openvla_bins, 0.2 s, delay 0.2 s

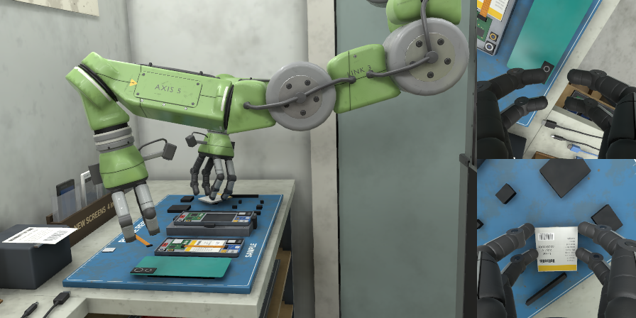R -71 84 1207, -14 99 4, -64 -12 76, 51, tips 18 -33 147, 18 34 146, -18 33 147, -18 -33 147. L -155 126 774, 23 96 17, 29 10 -95, 21, tips 18 19 131, 18 -19 130, -18 -18 130, -18 18 130. Base. Camera 349, -5 -98 -19

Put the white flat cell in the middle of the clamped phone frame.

128 128 128 128 128 128 80 128 130 128 128 126 128 128 127 128 128 129 128 128 128 128 128 128 128 43 128 128 128 128 128 128 128 128 128 128 128 128 128 128 128
